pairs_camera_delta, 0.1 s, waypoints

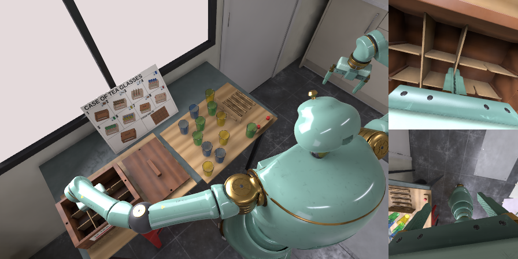R 619 -187 958, 4 51 86, 89 37 -27, 110. L -408 325 995, 4 52 85, 76 -57 31, 2. Base. Camera 1066, -5 -52 -85

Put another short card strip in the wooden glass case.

R: position x=+1 y=+0 z=+1 rotation rx=-0.2 ry=-0.4 rz=-0.5 | L: position x=+0 y=+0 z=-1 grip=+20 | base forward=+0 left=+0 turn_left=+0.0
